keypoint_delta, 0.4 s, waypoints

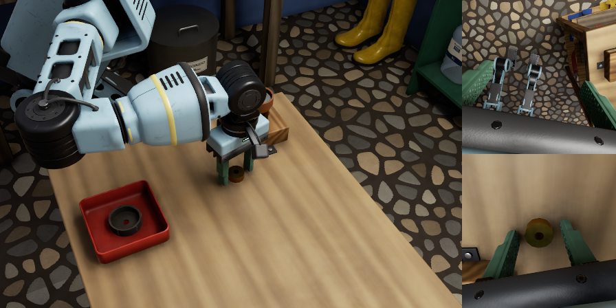R 25 766 695, -1 100 0, -79 -1 -62, 52. L 94 519 1097, 0 100 0, -4 0 -100, 110. Camera 782, 1 72 70, 100 -2 0

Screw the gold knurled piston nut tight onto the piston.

R500501500469499476532500525 L500500500
